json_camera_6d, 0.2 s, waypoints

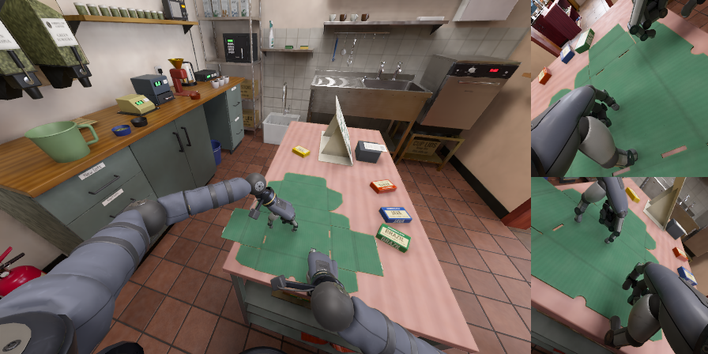R 135 293 532, 3 70 71, 25 -69 68, 29, tips 16 16 107, 16 78 108, 6 43 74, -10 41 66, -21 39 60. L 64 194 677, -1 77 64, -98 -12 13, 47, tips 15 -4 124, 15 -89 124, 6 -44 74, -10 -40 66, -21 -39 60. Base. Camera 598, 0 -77 -64
{"right": {"position": [0.135, 0.293, 0.532], "rotation": [-0.969, -0.158, 0.190, 0.246, -0.694, 0.677], "gripper": 0.029, "thumb": [0.016, 0.016, 0.107], "index": [0.016, 0.078, 0.108], "middle": [0.006, 0.043, 0.074], "ring": [-0.010, 0.041, 0.066], "little": [-0.021, 0.039, 0.060]}, "left": {"position": [0.064, 0.194, 0.677], "rotation": [-0.175, 0.630, -0.757, -0.985, -0.121, 0.126], "gripper": 0.047, "thumb": [0.015, -0.004, 0.124], "index": [0.015, -0.089, 0.124], "middle": [0.006, -0.044, 0.074], "ring": [-0.010, -0.040, 0.066], "little": [-0.021, -0.039, 0.060]}, "base": [0.000, 0.000, 0.000]}

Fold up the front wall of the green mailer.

{"right": {"position": [0.135, 0.293, 0.531], "rotation": [-0.969, -0.157, 0.190, 0.245, -0.694, 0.677], "gripper": 0.029, "thumb": [0.016, 0.016, 0.107], "index": [0.016, 0.078, 0.108], "middle": [0.006, 0.043, 0.074], "ring": [-0.010, 0.041, 0.066], "little": [-0.022, 0.039, 0.060]}, "left": {"position": [0.064, 0.202, 0.684], "rotation": [-0.173, 0.631, -0.756, -0.985, -0.121, 0.124], "gripper": 0.047, "thumb": [0.015, -0.004, 0.124], "index": [0.015, -0.090, 0.124], "middle": [0.006, -0.044, 0.074], "ring": [-0.010, -0.040, 0.066], "little": [-0.021, -0.039, 0.059]}, "base": [0.000, 0.000, 0.000]}
